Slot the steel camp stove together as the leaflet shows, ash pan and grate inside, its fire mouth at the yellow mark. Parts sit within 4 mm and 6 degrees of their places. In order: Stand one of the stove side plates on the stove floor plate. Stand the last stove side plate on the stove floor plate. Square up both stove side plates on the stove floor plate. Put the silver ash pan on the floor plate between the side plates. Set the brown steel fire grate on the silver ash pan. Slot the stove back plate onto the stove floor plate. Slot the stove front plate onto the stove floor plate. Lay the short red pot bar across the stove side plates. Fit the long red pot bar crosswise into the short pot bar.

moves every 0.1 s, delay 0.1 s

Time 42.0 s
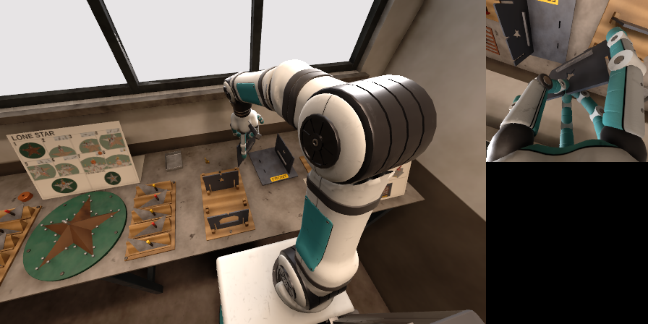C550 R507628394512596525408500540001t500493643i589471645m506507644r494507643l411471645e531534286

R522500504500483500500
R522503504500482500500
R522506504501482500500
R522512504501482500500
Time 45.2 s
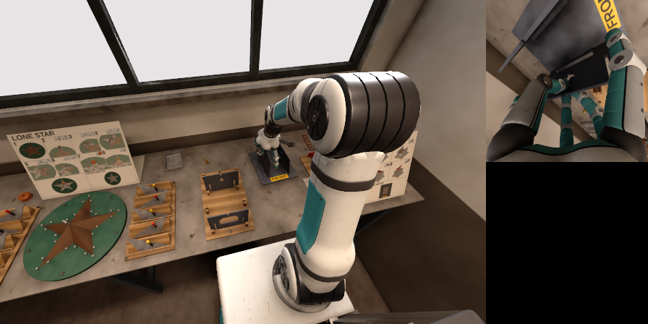C550 R525656398493596527403501474001t500493643i589471645m505507643r493507643l411471645e535537298

hold
hold
R501498499
R501494499
R501494499m489485487
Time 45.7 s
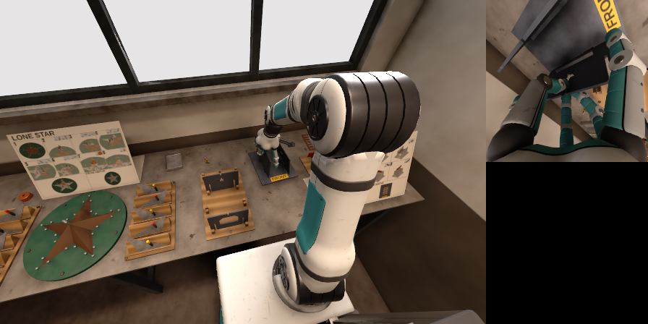C550 R525655398493596527403501474001t500492643i589471645m505507643r493507643l411471645e535537297

R501495498500499500500
R500496497
R500496498500499501500
hold
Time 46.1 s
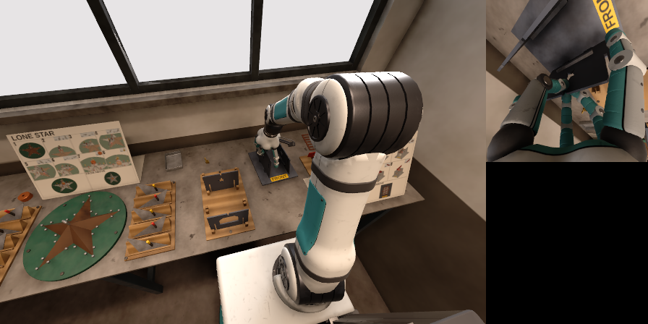C550 R525655397493596526404500473001t500492643i589471645m505507643r494507643l411471645e535536297

R501496498501499500500
hold
hold
hold
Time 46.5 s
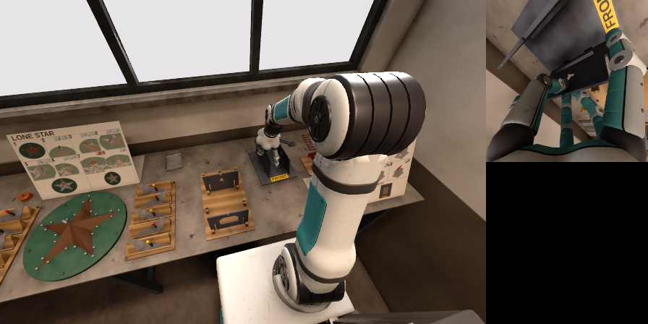C550 R525654397492596527404500472001t500492643i589471645m505507643r494507643l411471645e535536296

R501498500
R501498500500501500500
R501497500
R501497500500501500500
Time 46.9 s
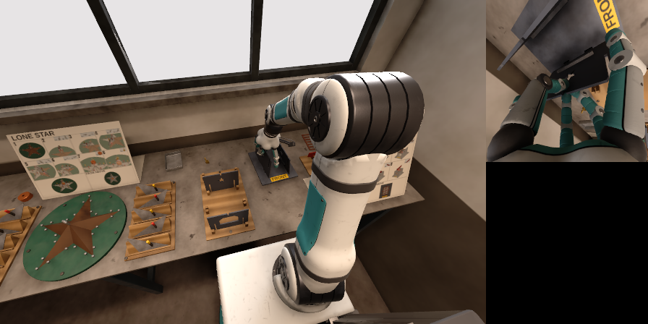C550 R525655397493596527404500473001t500492643i589471645m505507643r494507643l411471645e535536297

hold
R501498499
R501499499m487485486r510488490
hold
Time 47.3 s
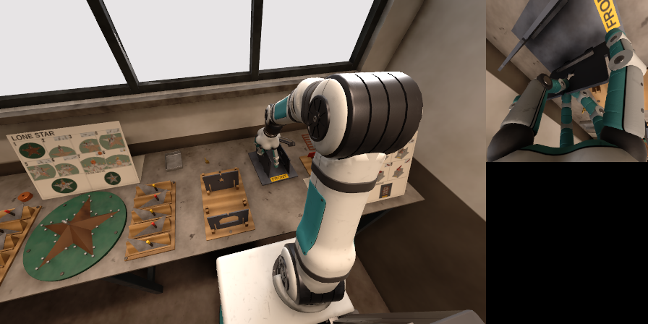C550 R525655398493596527404500473001t500492643i589471645m505507643r494507643l411471645e535537297

R501498499
R501498499
R501499499
R501499499
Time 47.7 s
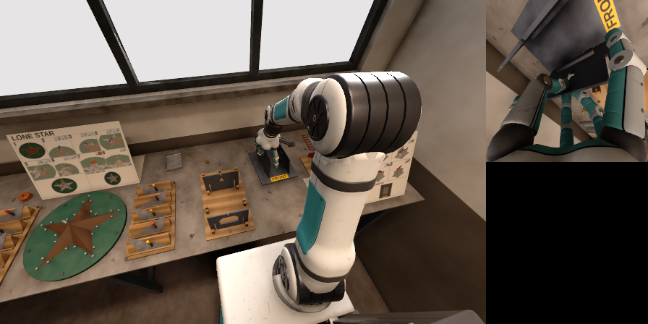C550 R525656398493596527404500473001t500492643i589471645m505507643r494507643l411471645e535537297

R501499499
R501499499
R501499499
R501499499
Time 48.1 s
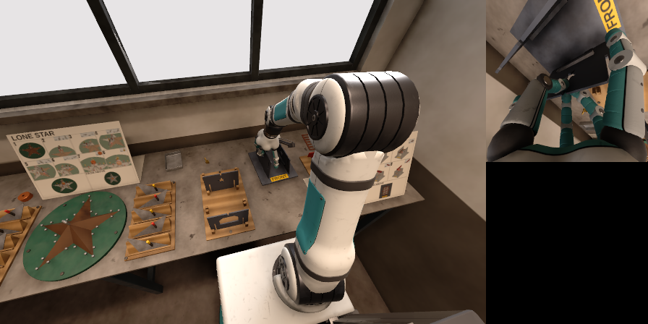C550 R525656398493596527404500473001t500492643i589471645m505507643r494507643l411471645e535537298

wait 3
R501498499
hold
R501498499
R501499499
hold
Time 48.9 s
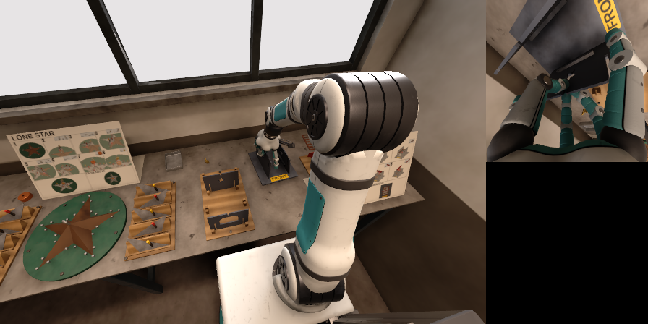C550 R525657398493596527404500473001t500492643i589471645m505507643r494507643l411471645e535537298

Rt500512492m488487487r509489491
Rt500508496m491490491r506493495
Rt500504498m492492493r505495496
Rt500503499m494494495r503497498
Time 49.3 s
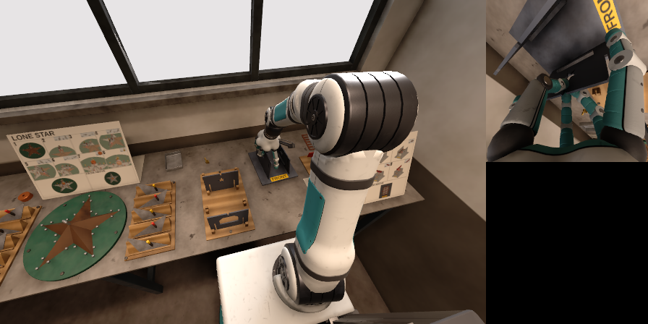C550 R525657398493596527404500474002t500491644i589471645m506506643r494507643l411471645e535537299

Rt500501499m495496496r502499499
Rt500501499m499500500r501501500
R500500500t500500499m500501500r501501500
Rt500501500m499500500r501500500
Rm499499499r500499499
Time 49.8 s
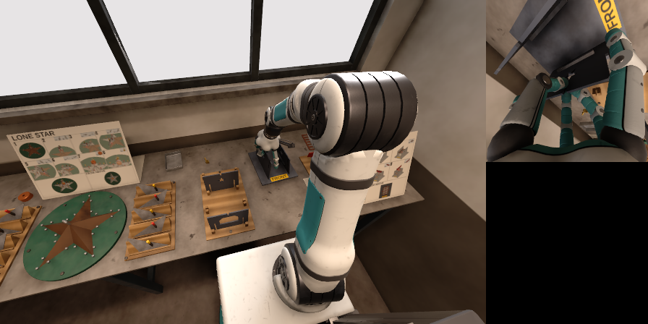C550 R525657398493596527404500473005t500490645i589471645m507508644r493508644l411471645e535537299

Rt500499500m500499499r500500499
Rm500500499
Rt500499500r500501500
Rt500497500m501503500r498502500
Rt500497500
Rt500496501i506498497m502503501r499503501l494498497
Rt500496501i512496494m502503502r499503502l489496494
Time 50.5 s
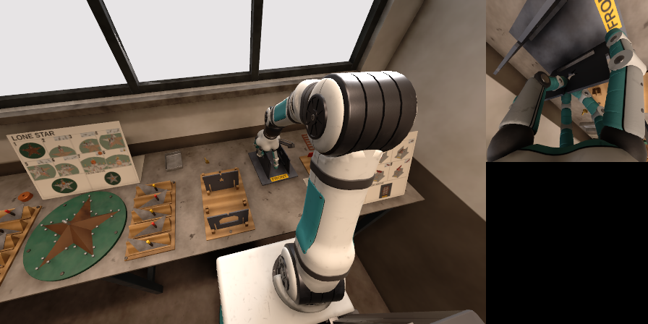C550 R525657398493596527404500473010t500486645i589471645m508510644r491510644l411471645e535537299

R501498499t500496501i516495491m503504502r498504502l484495491
R501492498t500496501i515495490m503505502r498504502l485495490
R502484497i511497492r498504501l488496491
R502477496i508497493l495498495
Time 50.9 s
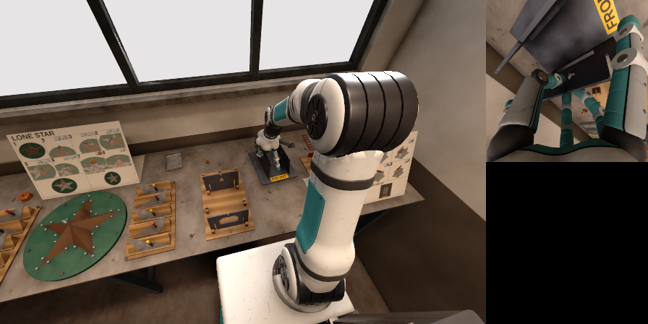C550 R525655397493596527404500473020t500481646i605466636m511514646r489514646l393465635e535536296

R503473496t500498500i505498495m501502500r499503500l494498494
R508470496502500501500t500496500i503499497m502503500r498504500l496499496
R515470497504500501500t500497500i504499496
R529477501506500502500i502499498
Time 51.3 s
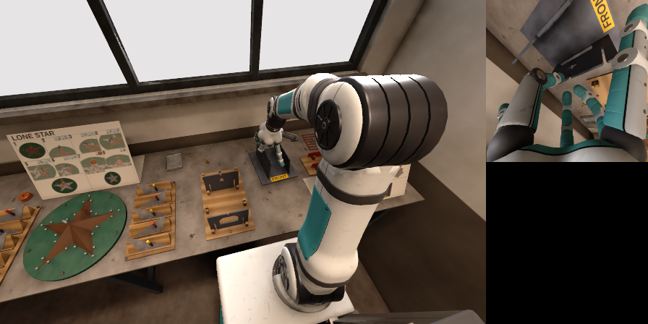C550 R528643396492595529404500474026t500478646i609464632m513517646r488517646l388464630e536534287

R540488505507500503500i504499496
R542501508505500502500
R537512509503500501500
R523516508
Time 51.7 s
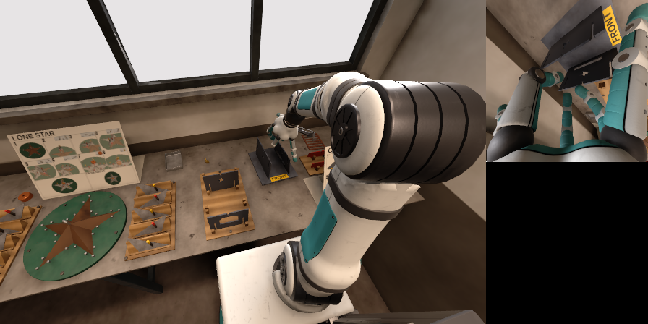C550 R544640399489592537404499473029t500477646i610464632m513518646r487519646l388464629e539534288

R510514504
R503507501
hold
hold
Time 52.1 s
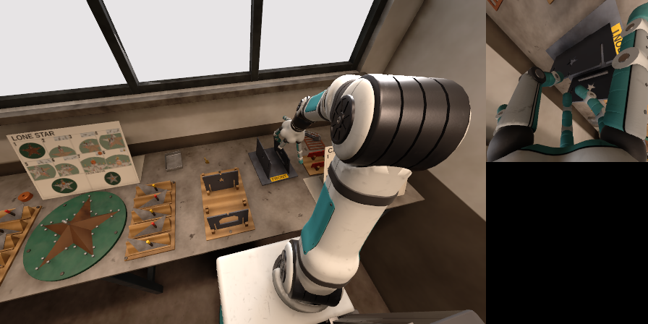C550 R548645401489592538404500473029t500477646i610464632m513518646r487519646l388464629e540535291

hold
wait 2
R499499499
hold
hold
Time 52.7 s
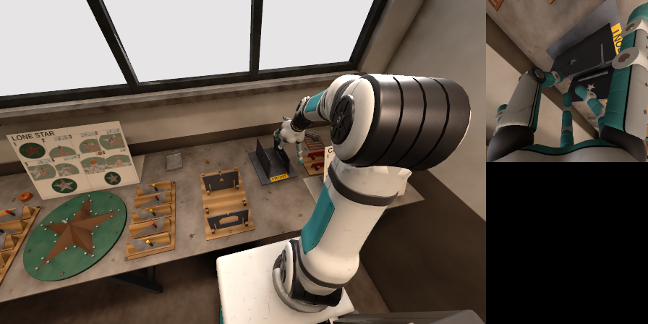C550 R548645401489592538404500473029t500477646i610464632m513518646r487519646l388464629e540535291

R501500499
hold
R501503500t500503500i503499497m498498500r501498500
R500509501500499500500t500505500m497496500r502497500
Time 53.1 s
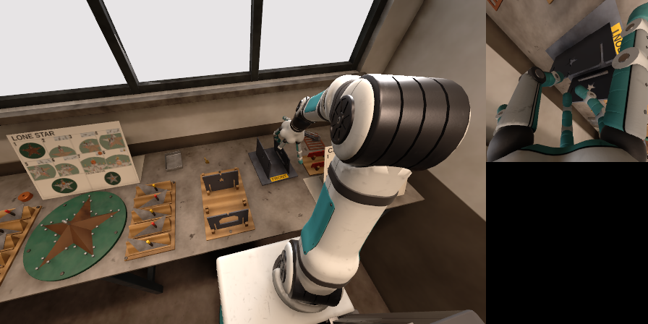C550 R548645401489592538404500473029t500477646i610464632m513518646r487519646l388464629e540535291

R500514503
R500516503t500501500m500499500r500499500
R500515502500500499500t500506497i501500499m497496497r503496498l502500502
R500513502t500501500i502499498m500499500r500499500l499500500
